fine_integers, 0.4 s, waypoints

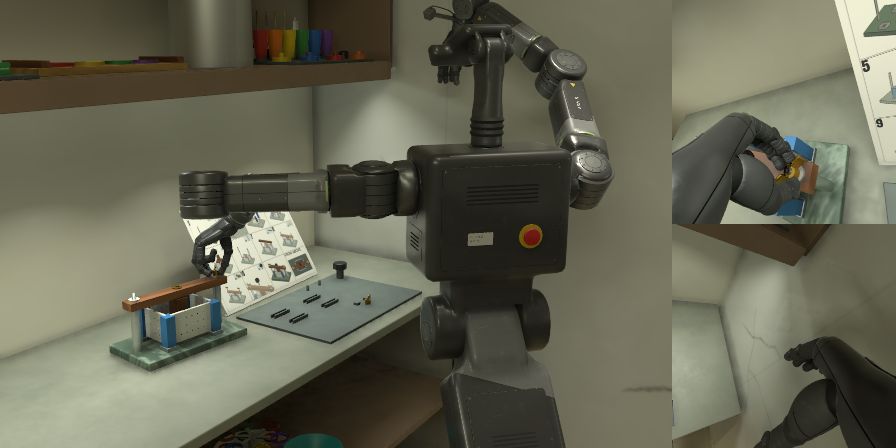R 566 -113 1407, 0 0 -100, 100 0 0, 96, tips 15 -12 123, 21 106 124, 4 106 125, -13 107 122, -28 104 102. L 365 536 976, 0 0 -100, -22 -97 0, 14, tips 15 -30 123, 23 -59 124, 6 -60 124, -10 -40 66, -21 -39 59. Base. Camera -1399 559 1515, 96 -18 -24, -18 -98 -1
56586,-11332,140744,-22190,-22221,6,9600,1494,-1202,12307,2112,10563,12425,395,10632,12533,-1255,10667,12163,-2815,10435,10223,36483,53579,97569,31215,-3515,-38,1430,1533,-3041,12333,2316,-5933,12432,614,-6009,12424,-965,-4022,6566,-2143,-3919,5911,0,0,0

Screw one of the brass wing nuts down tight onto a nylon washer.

56556,-11424,140749,-22190,-22223,-2,9600,1492,-1200,12307,2112,10562,12425,393,10631,12533,-1256,10666,12164,-2816,10434,10224,36617,53249,97582,31221,-3528,-26,141,1682,-4361,11978,2275,-5366,12266,628,-5482,12195,-1057,-4008,6434,-2105,-4011,5780,3,13,-2
